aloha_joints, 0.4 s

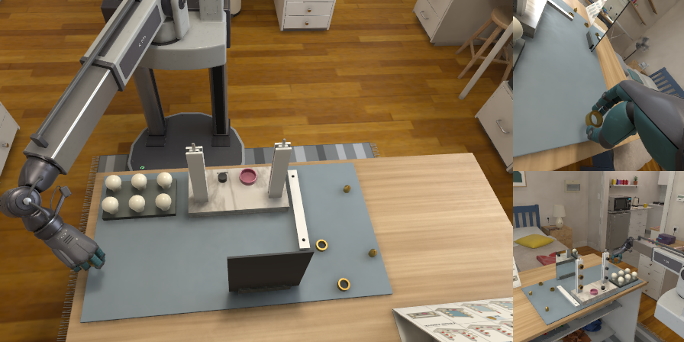R joints 18 83 263 -140 74 95, 796 -116 70, 8 2 -100, 52 85 6, 27, tips 15 25 122, 23 67 123, 6 66 123, -8 30 70, -17 31 62. Torso joints 638. Base. Camera 1134 249 973, -56 6 -83, 4 100 5
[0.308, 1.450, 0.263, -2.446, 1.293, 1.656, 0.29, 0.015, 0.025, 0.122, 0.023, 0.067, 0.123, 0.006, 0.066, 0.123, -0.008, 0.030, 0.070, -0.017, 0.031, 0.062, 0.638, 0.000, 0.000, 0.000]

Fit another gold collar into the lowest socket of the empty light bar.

[0.456, 1.444, 0.183, -2.227, 1.422, 1.169, 0.10, 0.017, 0.044, 0.116, 0.023, 0.058, 0.121, 0.006, 0.056, 0.119, -0.008, 0.029, 0.067, -0.017, 0.031, 0.060, 0.638, 0.000, 0.000, 0.000]
